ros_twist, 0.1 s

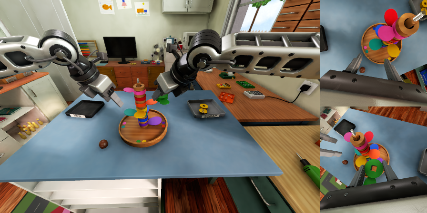R 472 58 232, 43 48 -77, 75 -66 0, 49. L 444 240 204, 37 -16 -91, -39 -92 0, 63. Base. Head 8 36. Camera 126 12 429, 80 11 -59, 14 -99 0

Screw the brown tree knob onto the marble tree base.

right_twist: {linear: {x: 0.036, y: 0.100, z: 0.107}, angular: {x: 0.00, y: 0.01, z: -0.18}}
right_gripper: {position: 0.042}
left_twist: {linear: {x: -0.053, y: 0.050, z: -0.100}, angular: {x: 0.07, y: 0.27, z: 0.69}}
left_gripper: {position: 0.060}
cmd_vel: {linear: {x: 0.000, y: 0.000}, angular: {z: 0.00}}
head: {pan: 0.00, tilt: 0.00}
